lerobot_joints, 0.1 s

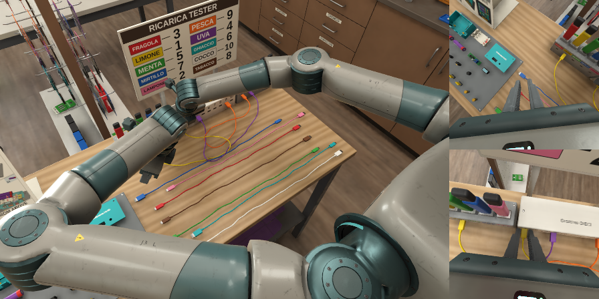R joints 83 -9 -103 52 -110 66 -111, 771 140 50, 39 0 -92, 1 -100 0, 21. L joints 95 52 -104 119 -114 89 -63, 591 346 136, 26 29 -92, 75 -66 0, 19. Torso joints 792. Base. Camera 89 423 876, 49 -35 -80, -57 -82 1
{"right_j1.pos": 83.3, "right_j2.pos": -9.4, "right_j3.pos": -103.3, "right_j4.pos": 52.4, "right_j5.pos": -109.8, "right_j6.pos": 66.5, "right_j7.pos": -111.1, "right_grip.pos": 16, "left_j1.pos": 94.7, "left_j2.pos": 52.3, "left_j3.pos": -104.4, "left_j4.pos": 119.1, "left_j5.pos": -113.6, "left_j6.pos": 89.4, "left_j7.pos": -62.5, "left_grip.pos": 15, "t1.pos": 791.9, "forward.pos": 0.0, "left.pos": 0.0, "turn_left.pos": 0.0}

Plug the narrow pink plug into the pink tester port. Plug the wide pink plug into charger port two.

{"right_j1.pos": 84.2, "right_j2.pos": -8.6, "right_j3.pos": -103.2, "right_j4.pos": 54.6, "right_j5.pos": -109.8, "right_j6.pos": 67.1, "right_j7.pos": -110.1, "right_grip.pos": 23, "left_j1.pos": 93.9, "left_j2.pos": 50.4, "left_j3.pos": -104.1, "left_j4.pos": 118.3, "left_j5.pos": -112.9, "left_j6.pos": 90.9, "left_j7.pos": -57.7, "left_grip.pos": 15, "t1.pos": 792.0, "forward.pos": 0.1, "left.pos": 0.0, "turn_left.pos": 0.0}
